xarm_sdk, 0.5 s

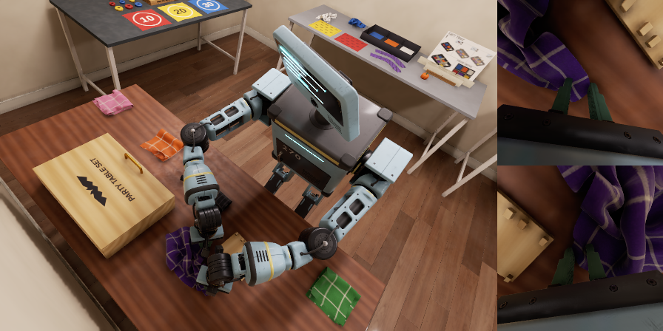R 548 -77 13, 0 0 -100, 82 -57 0, 20. L 641 51 14, 2 -3 -100, -44 90 -4, 26. Base. Camera 871 170 1005, -57 -29 -76, -63 75 19
right.set_servo_cartesian([548.0, -77.2, 13.2, -179.7, -0.1, 55.0])
right.set_gripper_position(158)
left.set_servo_cartesian([641.5, 51.5, 14.2, -177.7, 0.3, -153.8])
left.set_gripper_position(203)
base.move(0.0, 0.0, 0.0)

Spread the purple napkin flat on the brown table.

right.set_servo_cartesian([552.1, -80.4, 9.2, -179.6, 0.1, 55.0])
right.set_gripper_position(87)
left.set_servo_cartesian([643.2, 47.3, 11.2, -177.9, 0.0, -153.8])
left.set_gripper_position(157)
base.move(-0.2, 0.0, 0.0)
